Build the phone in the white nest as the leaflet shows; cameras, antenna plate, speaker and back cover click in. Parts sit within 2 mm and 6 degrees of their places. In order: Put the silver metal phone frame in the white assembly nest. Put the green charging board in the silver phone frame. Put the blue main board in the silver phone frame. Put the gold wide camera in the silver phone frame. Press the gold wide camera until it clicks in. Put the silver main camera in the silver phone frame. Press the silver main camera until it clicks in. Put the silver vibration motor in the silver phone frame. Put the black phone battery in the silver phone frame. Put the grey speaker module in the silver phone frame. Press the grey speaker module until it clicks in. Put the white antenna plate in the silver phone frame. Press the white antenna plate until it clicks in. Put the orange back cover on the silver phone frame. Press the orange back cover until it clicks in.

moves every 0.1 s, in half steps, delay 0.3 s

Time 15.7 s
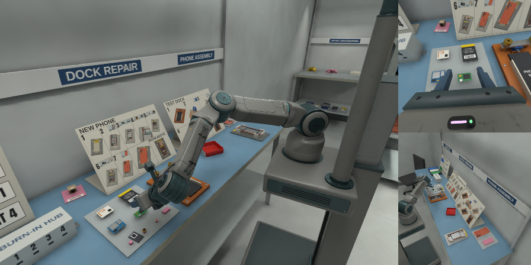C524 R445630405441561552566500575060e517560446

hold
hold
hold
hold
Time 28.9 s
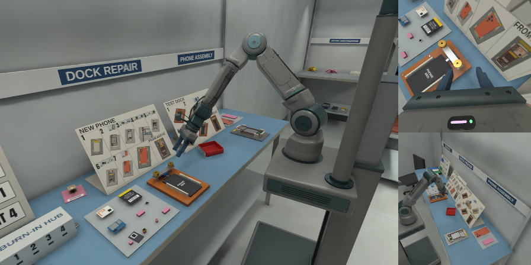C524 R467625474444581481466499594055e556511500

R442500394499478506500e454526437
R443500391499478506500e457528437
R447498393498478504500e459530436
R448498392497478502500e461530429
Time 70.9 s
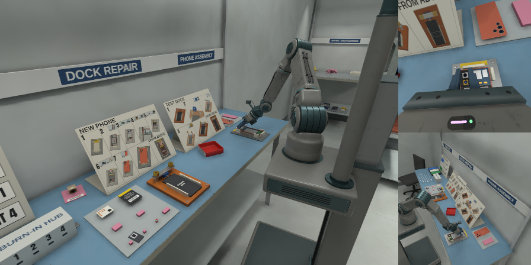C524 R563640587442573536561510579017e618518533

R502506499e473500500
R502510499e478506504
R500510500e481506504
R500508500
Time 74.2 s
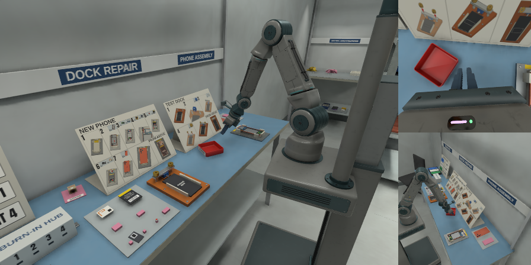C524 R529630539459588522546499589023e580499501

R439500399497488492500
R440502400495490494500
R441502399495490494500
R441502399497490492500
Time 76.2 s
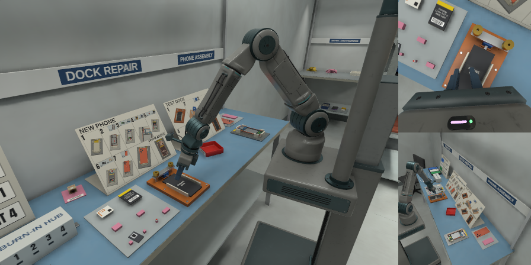C524 R473630434462593504511500599024e549507447

R454498390500490510500
R455502394500490510500
R463526411500490507500
R473550436499494506500
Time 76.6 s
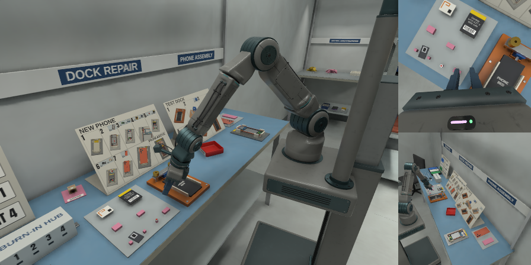C524 R464630412457590501503500600024e546513435

R485558466
R493548488500498503500
R500528500
hold
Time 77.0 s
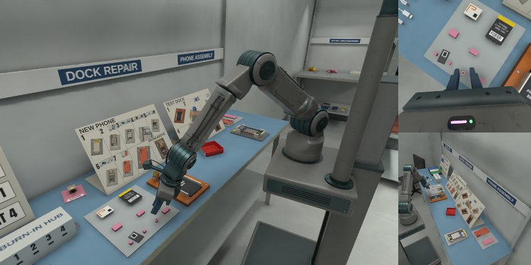C524 R457636395453588499498500600024e542522424

hold
hold
hold
hold
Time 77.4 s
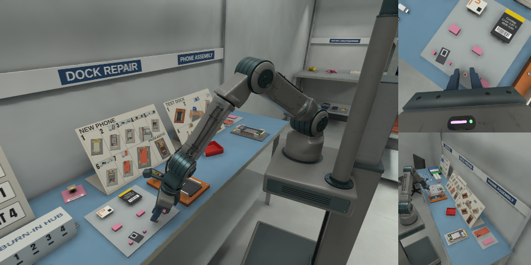C524 R457641395453588499497500600024e541527420

hold
R500508500
R500514500
R500516500
R500512500
hold
R498504501
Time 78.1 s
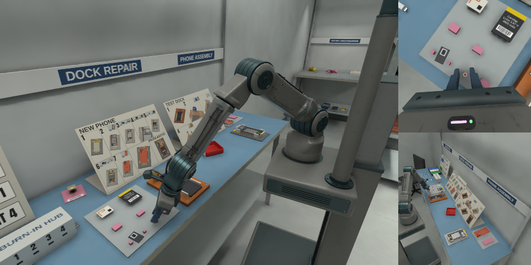C524 R457643395453588499497500600024e540528420

hold
R500500500500500500476
hold
hold
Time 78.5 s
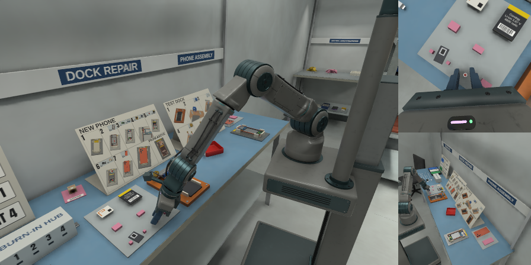C524 R457644394453588499497500600024e540529419

R501500502
hold
hold
hold
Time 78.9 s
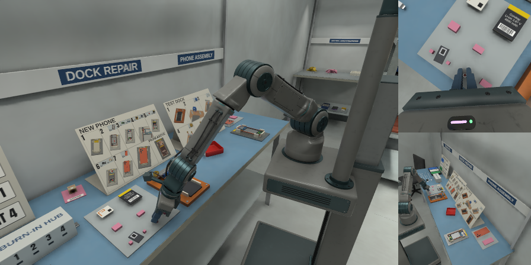C524 R457644394453588499497500600008e540529419

R500468500
R501436504500502500500
R507418527499506498500
R515434558499512496500
R523460590499518496500
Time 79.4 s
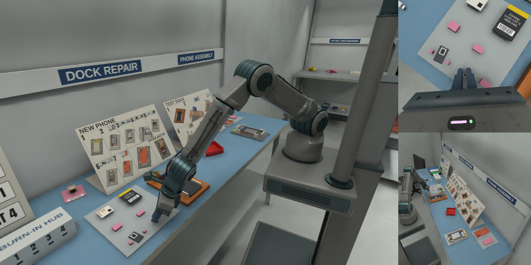C524 R457643395453588499497500600008e540528420

R528486610501522494500e517462537
R531500618500524493500e514470537
R533502620500524493500
R535500620500524493500
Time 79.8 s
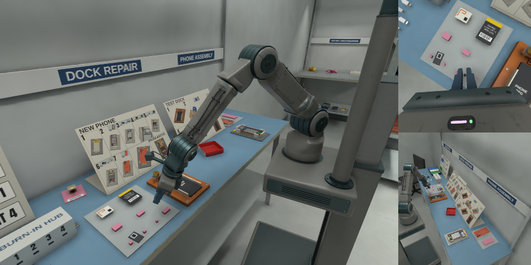C524 R459630405454589502505500600008e545517429

R539498618500524493500
R539500618498524494500
R540500617499524496500
R544502614499524496500
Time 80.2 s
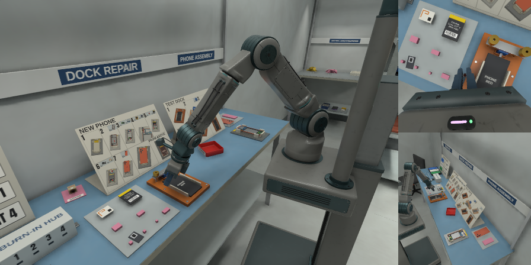C524 R466630429459591508521500598008e547511437

R545500613499524496500
R550500612499524496500
R551500611499524496500
R556500608498526497500
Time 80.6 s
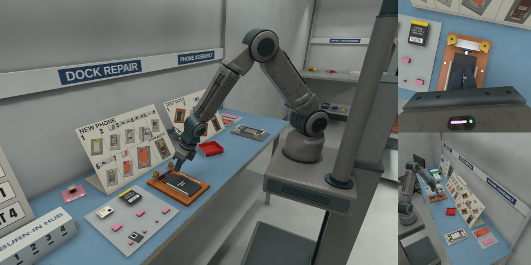C524 R474630452464592514537500593008e549507447

R558500606498526497500
R562500606499526498500e516486535
R565500603500524497500
R570500600502524499500
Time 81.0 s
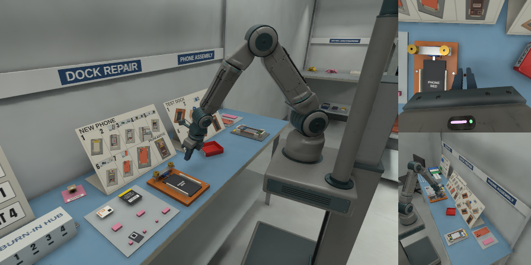C524 R484630474469593519552500585008e552503456

R573500597500526500500
R578500594500526500500
R580500593500526500500
R584500588503524500500
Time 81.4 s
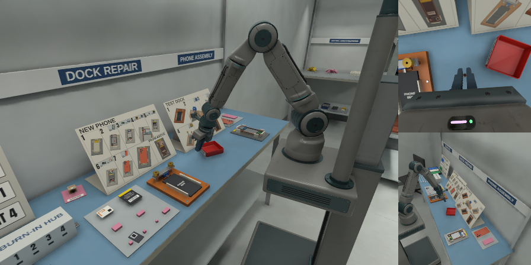C524 R497630496474594523566500575008e556501464

R587500585503524500500
R589498581503524500500
R592500582503526500500
R594500578504526502500
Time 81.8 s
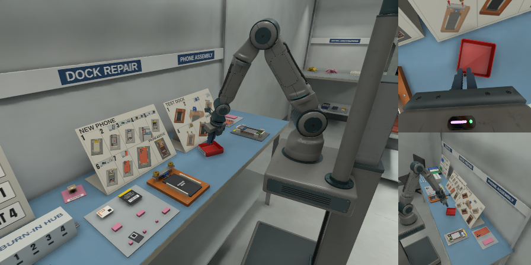C524 R513630514478593528578500562008e560499472

R597500573504526502500
R601498570504524502500
R601498570506524501500
R602500569506524501500e521500539
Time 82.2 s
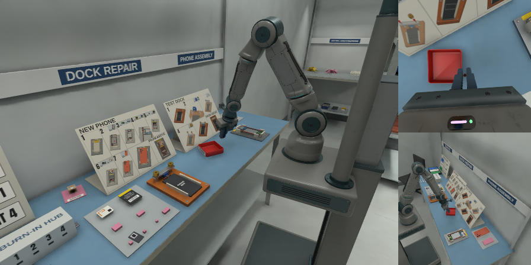C524 R531630531482593533588500548008e564498478

R601500565506524501500e522502544
R606500564506524501500e523504545
R606500561506524501500e519506543
R606500561506524501500
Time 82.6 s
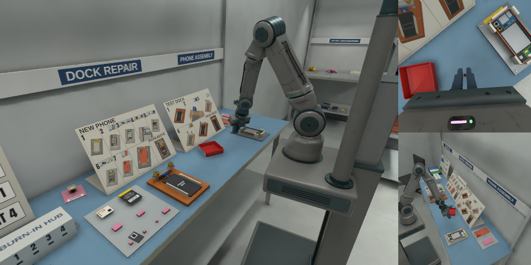C524 R551630545487591538595500532008e567498485

R605502560507524500500
R596514554507522500500
R580530546504518499500
R551542530503510500500
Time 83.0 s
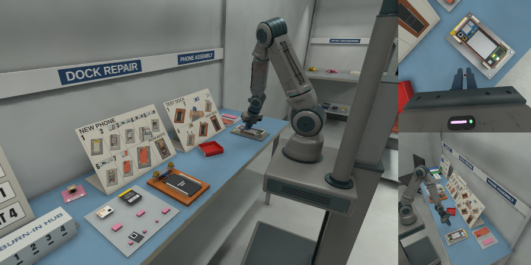C524 R573630558493590543599500516008e572498494

R522542514
R503528500
hold
hold
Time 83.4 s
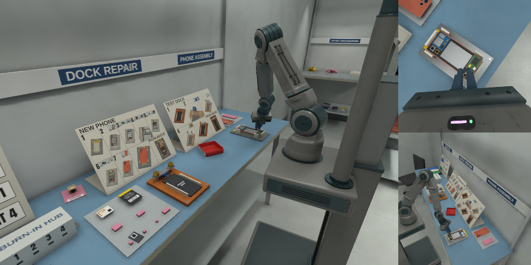C524 R589635567498588547600500504008e572504506

hold
R500500500
hold
hold
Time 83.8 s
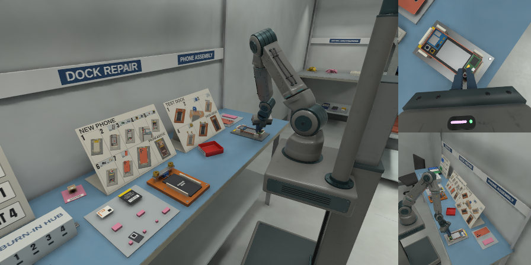C524 R590639567498588547600500504008e569508508

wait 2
R500508500
R501516502
R501518502
R500512500
R500506500
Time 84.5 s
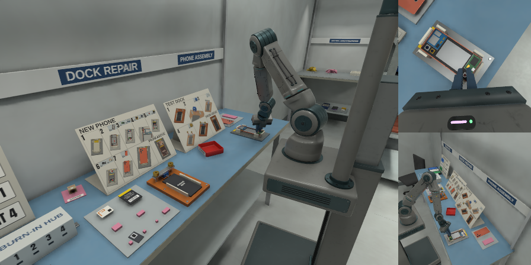C524 R590639567498588547600500504008e569508509

R500504500
R500502500500502500500
hold
hold
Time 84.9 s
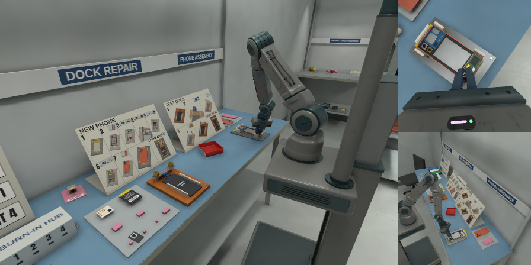C524 R590642567498588547600500504008e567511511

hold
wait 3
R500500500500500500510
R500500500500500500504
hold
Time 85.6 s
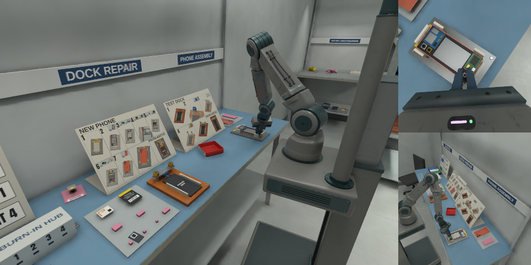C524 R590642567498588547600500503008e566511511

hold
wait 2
R500468500
R497434500
R484412495500498500500
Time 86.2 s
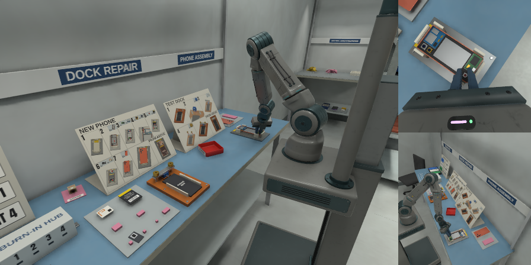C524 R590642567498588547600500503012e566511511

R463418487502494499500
R428446479503492500500
R402478467503490500500
R389498462503488500500
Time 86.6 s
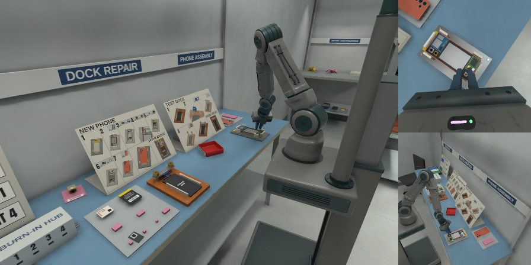C524 R589632567498588547600500503012e574502502

R386500462503488500500
R387500461503488500500
R386500459503488500500
R388500458503486500500
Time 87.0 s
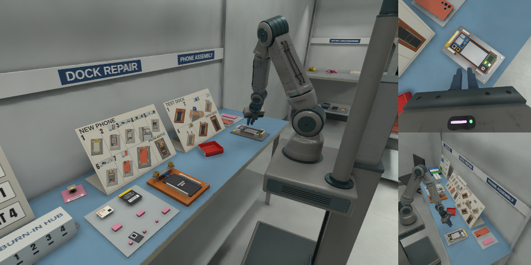C524 R574625562496587548600500509012e570497489

R388500455503486500540
R390500454503488500540
R390500451503488500540
R392500450503486500520
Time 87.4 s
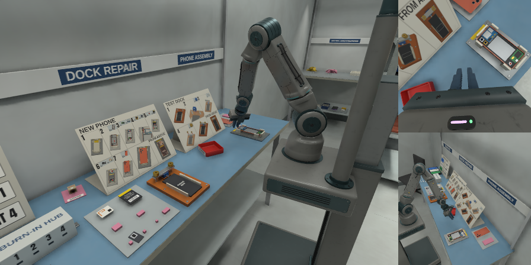C524 R548625552491586550598500519012e560500477

R394500449504486502500
R396500445504486502500
R395500440504486502500
R395498438501486502500
